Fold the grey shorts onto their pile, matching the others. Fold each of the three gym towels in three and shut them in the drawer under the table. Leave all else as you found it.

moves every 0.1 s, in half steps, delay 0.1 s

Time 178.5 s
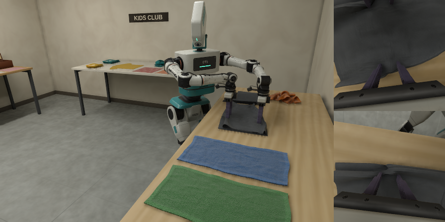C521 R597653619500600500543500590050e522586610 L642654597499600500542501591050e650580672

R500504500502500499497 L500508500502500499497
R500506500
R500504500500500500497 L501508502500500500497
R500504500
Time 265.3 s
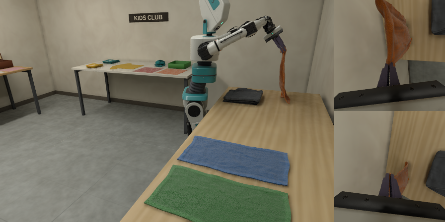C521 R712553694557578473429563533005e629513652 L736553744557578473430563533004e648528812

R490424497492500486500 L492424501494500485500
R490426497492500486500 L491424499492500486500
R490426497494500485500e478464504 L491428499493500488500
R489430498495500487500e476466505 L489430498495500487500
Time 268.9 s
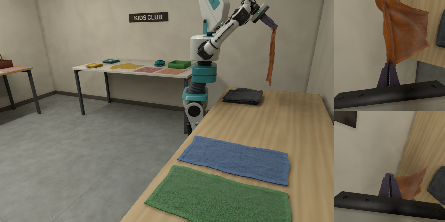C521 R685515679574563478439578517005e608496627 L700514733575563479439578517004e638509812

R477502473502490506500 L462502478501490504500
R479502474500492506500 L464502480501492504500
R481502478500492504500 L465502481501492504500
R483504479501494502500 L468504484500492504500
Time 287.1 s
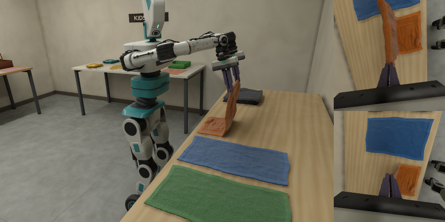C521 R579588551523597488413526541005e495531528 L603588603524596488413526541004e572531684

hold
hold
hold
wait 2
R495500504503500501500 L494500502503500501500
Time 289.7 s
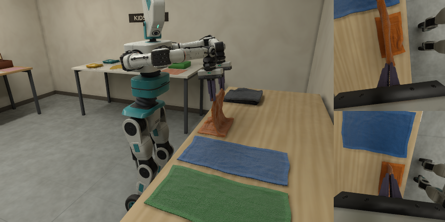C521 R556605562512599495410513542005e488538520 L581605613511599495410512543003e573538692

R475528512502500506500 L475526512e500504506
R475526512502500506500 L475526512501500504500
R475526512502500506500 L474526510502500506500
R476526511 L475526512502500506500
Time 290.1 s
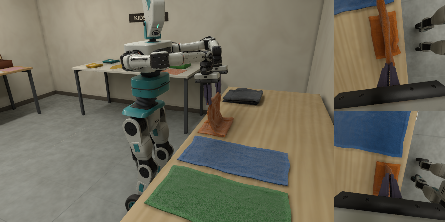C521 R552611564509600496410509542005e487540520 L576611616509600496410510543003e573538693

R476526511501500504500e493506494 L476526511502500506500
R476524511502500506500e497504497 L478524511502500506500
R478524511504500505500 L478524511
R480524510504500505500 L478524511503500503500
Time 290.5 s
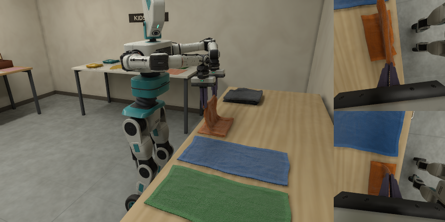C521 R546616567506600497410507543005e486541519 L571616618505600498410506543003e573541694

R479524508502500506500 L479524508504500505500
R479522508 L481522507
R482522509501500504500 L482522509501500504500
R482520509 L482520509
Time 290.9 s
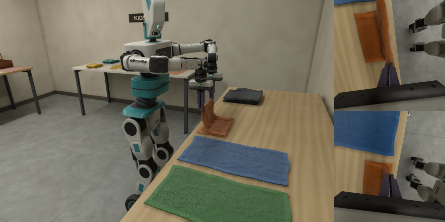C521 R541622569503600499410503543005e486545518 L566622620503600500410503543003e574544694

R484518508501500504500 L483518507501500504500
R485518506501500504500 L485518506501500504500
R487516505501500504500 L487516505501500504500
R493508503 L493510505
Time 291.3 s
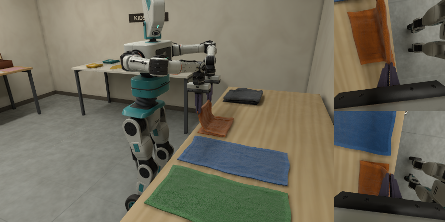C521 R538626570500600500410500543005e485547518 L562626622500600500410500543003e574546695

R496502501
hold
R500500500
hold
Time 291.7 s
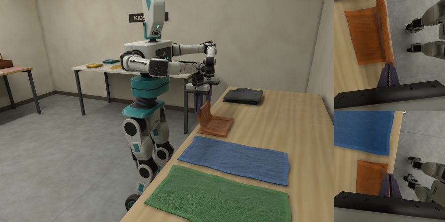C521 R537627571500600500410500543005e485547518 L562627622500600501410500543003e574547695

hold
hold
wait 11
R506502498 L504500499
R513502495501500502500 L511500496
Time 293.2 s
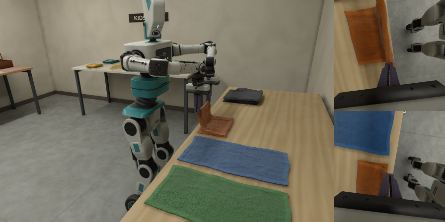C521 R538627570500600500410500543005e485547518 L562627622500600501410500543003e574547695

R515502494 L514502492499500503500
R514504492501500502500 L514504492
R516506492501500504500 L516504492501500502500
R518506491 L516506492501500504500
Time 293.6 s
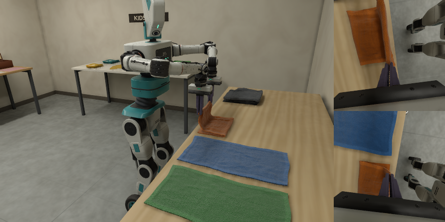C521 R541627569499600500410499543005e487547519 L565627621499600500410499543003e574547694

R519508493503500503500 L519508493501500504500
R521510492 L521510492501500504500
R520512490501500504500 L520512490501500504500
R520516490502500506500 L520516490501500504500
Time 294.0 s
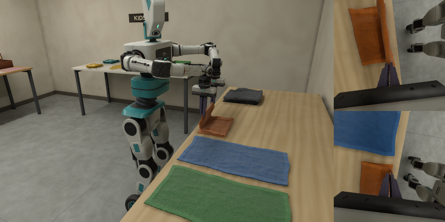C521 R545629567497600502410496543005e488549520 L569629619496600502410496543003e574549692

R521520492502500506500 L522520489501500504500
R522522489502500506500e519508516 L522524491502500506500
R524524489502500506500 L522524491502500506500
R524524489502500506500 L522522489502500506500
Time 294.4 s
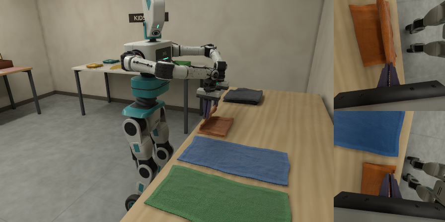C521 R550634565491600504410490543005e493552524 L574634616492600503410491543003e574552687

R522524489502500506500 L522524489505500507500
R522522489502500506500 L522522489505500507500
R522522489505500507500 L522522489503500507500
R520522490505500507500 L522522489502500506500
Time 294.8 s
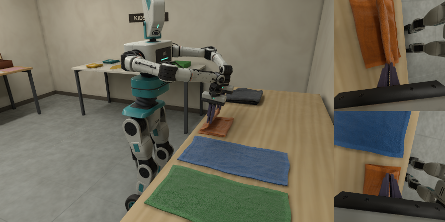C521 R555639563487599506410486542005e496555527 L579639614487599506411485542003e573555683

R520522490503500507500 L522522489502500506500
R521520492502500506500 L521522492502500506500
R521518492502500506500 L519518493502500506500
R516518492502500506500 L516516492502500506500
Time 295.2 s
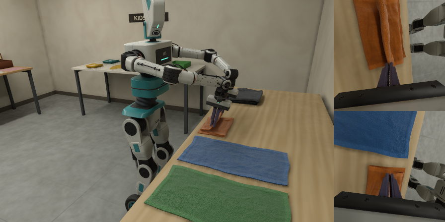C521 R560644560482598509411479542005e502560534 L584644612482598508412480542003e572559675

R514516492501500504500 L516516492503500503500
R515514494501500504500 L515514494503500503500
R513512495501500504500 L513512495501500504500
R510510494501500504500 L511512496501500504500
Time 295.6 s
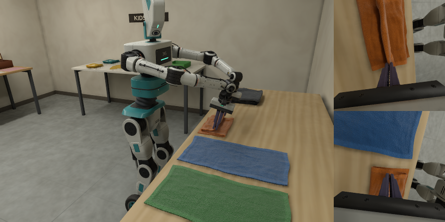C521 R563647559478597511412476541005e505563540 L587647610478597510412476542003e570562669

R510508494 L509510495
R509508496501500502500 L507506495501500502500
L506504498
hold
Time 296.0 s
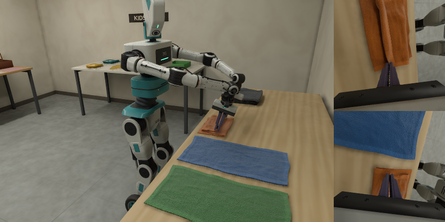C521 R564649558477597511413474541005e507564543 L588649610477597511413475541003e569563666

hold
hold
hold
R500500500500500500540 L500498500500500500540
R500498500497500499540 L500498500499498498540
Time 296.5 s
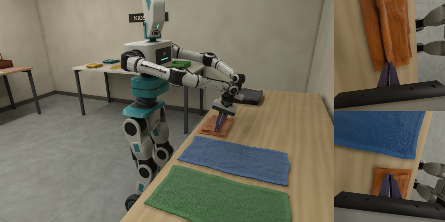C521 R564649558477597511412475541005e507564544 L588649609477597511413475541003e569563666

R500498500497500497540 L500498500499498496540
R500498500498500494540 L500496500498500494540
R500498500497500493540 L500496500497500493540
R499498498496500491530 L502498499496500491540
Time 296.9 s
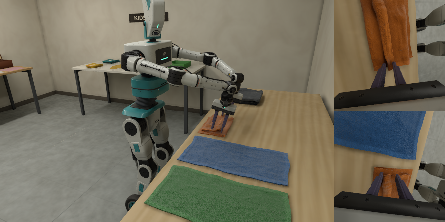C521 R564648558481598509412479542045e505563540 L588648609481598509411479541044e570562669

R501498502496500489500 L500500500496500489531
R500500504494500490500e484484476 L496502501494500490500
R499502509493500488500 L494502500493500488500e508486527
R498502511494500485500 L493502498494500485500
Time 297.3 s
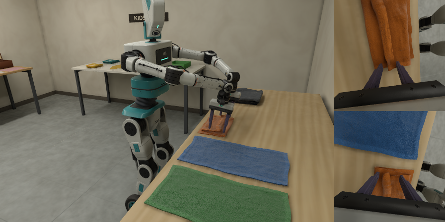C521 R564648559490599504410489542075e502560535 L588648610490599505410489542070e572560675

R496502512494500485500 L492502497494500485500
R495504515492500486500 L490506497492500486500
R498504516493500488500 L491506499492500486500
R499504513495500487500 L490504497493500488500
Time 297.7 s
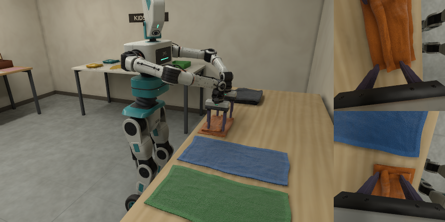C521 R564649562501600499410501543075e499558531 L586649609501600499409502542075e573558680

R498506511496500489500 L490504497496500489500
R497504510497500493500 L493504498496500491500
R498502507499500496500
L500500500
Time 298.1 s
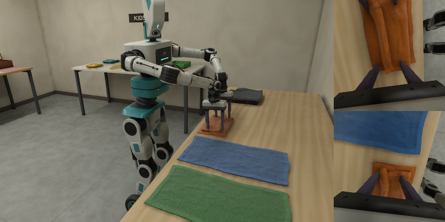C521 R563650564507600496410508542075e498558529 L584650609508600496410509542075e573557681

hold
hold
R503500501498500494500 L499500496499502496500
R505502502496500491500 L500502494497502493500
R508502503496500491500 L501502491496500491500
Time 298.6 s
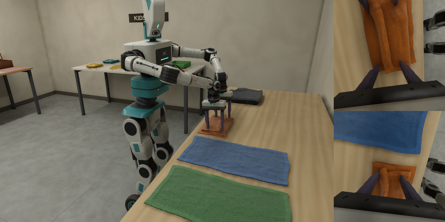C521 R564650564510599495410511542075e497558529 L584650608510599496410511543075e573557682

R508502503497500493500 L503502490495500493500
R509500501498500494500 L503502492496500495500
R510500498498500494500 L504502494499500496500
R510500498 L509500495499500496500
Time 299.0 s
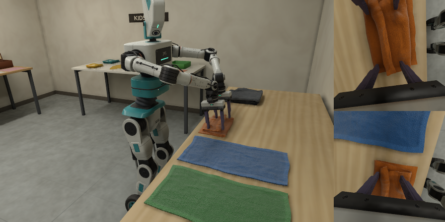C521 R565650565515599493411516542075e497558529 L585650606514599493411516542075e573557681

R509502496 L510500494499500498500
R513502495 L513502495
R516500492 L514502492
R518500491 L516500492
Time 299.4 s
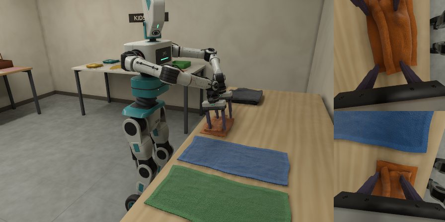C521 R568650564516598493411517542075e498558530 L587650605515599493411517542075e573558680

R518502491 L520500490
R520502490 L522500489
R522500489 L522500489
R522500489 L522500489
